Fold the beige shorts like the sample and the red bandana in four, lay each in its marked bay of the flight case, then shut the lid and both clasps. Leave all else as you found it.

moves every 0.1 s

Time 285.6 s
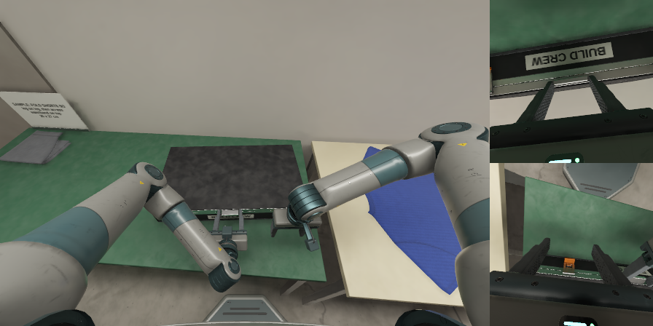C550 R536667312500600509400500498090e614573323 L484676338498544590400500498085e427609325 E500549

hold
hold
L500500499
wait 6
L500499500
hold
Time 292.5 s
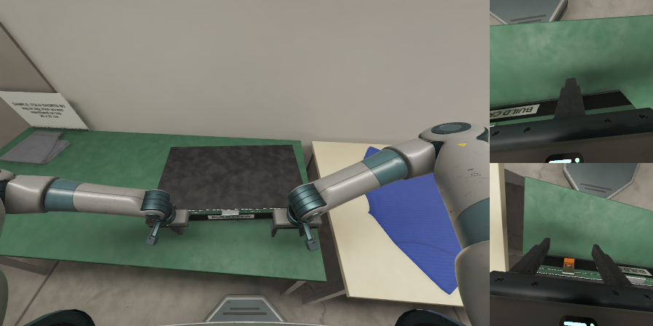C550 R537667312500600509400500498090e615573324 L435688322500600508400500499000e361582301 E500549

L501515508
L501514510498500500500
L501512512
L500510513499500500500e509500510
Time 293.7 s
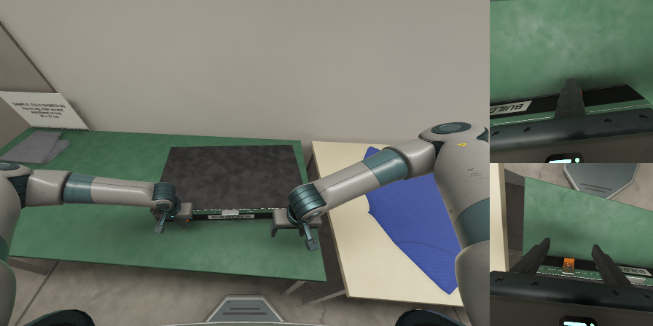C550 R537667312500600509400500498090e615573324 L435695331500600505400500499000e366584306 E500549

L500499507
L500499508
hold
L500499508
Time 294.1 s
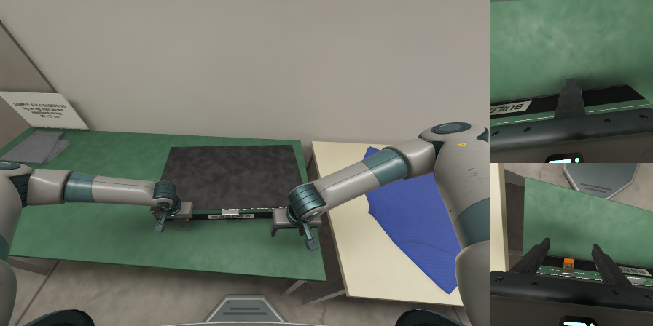C549 R537667313500600509400500498090e615573324 L435695332500600504400500499000e366584307 E500549

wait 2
L500499507
L500499504
L501498499
L501497493
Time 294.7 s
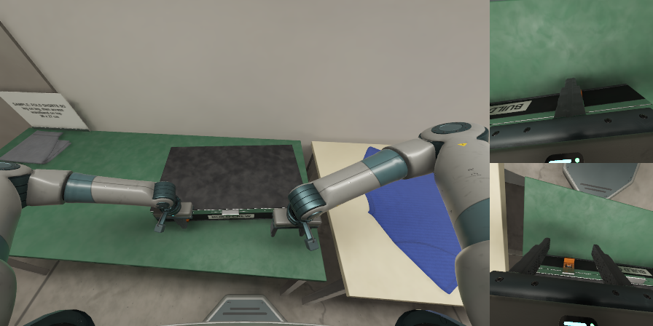C549 R537667313500600509400500498090e615573324 L435695331500600504400500499000e366584306 E500549

L501495485
L501493478501500500514
L500490472501500501511
L500486471501500500529
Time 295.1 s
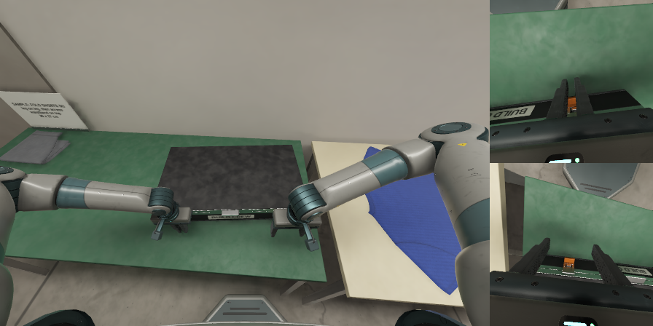C550 R537667312500600509400500498090e615573323 L435693326500600506400500499014e364584303 E500549

L499480470502500500500e489492491
L498473471502500500521e487490489
L499468473502500500500e487486491
L499465476502500500521
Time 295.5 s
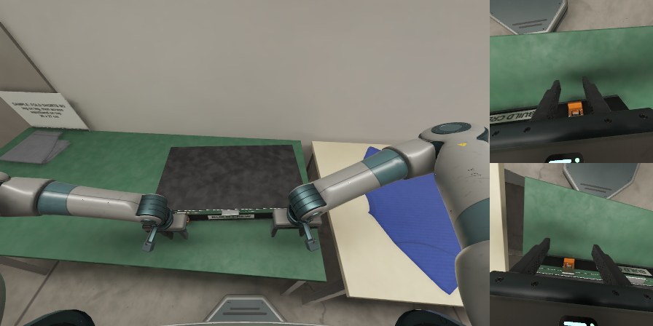C550 R537667312500600509400500498090e615573323 L435686317500600508400500499047e360582299 E500549

L499463480
L499462484500500500517
L499463487
L499465491500500501505
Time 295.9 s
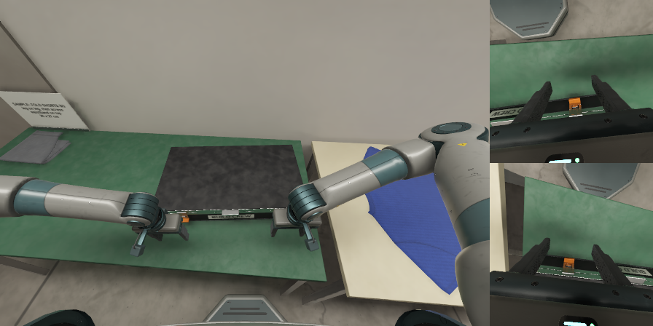C550 R537667312500600509400500498090e615573324 L434673311500600509400501499090e356577297 E500549

L499473493
L500480496
hold
L500494498
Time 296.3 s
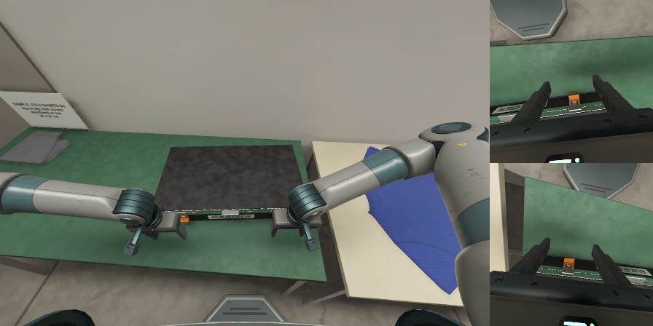C550 R537667312500600509400500498090e615573324 L434667310500600509400500499090e354574296 E500549

hold
hold
hold
B499500500
B492500500
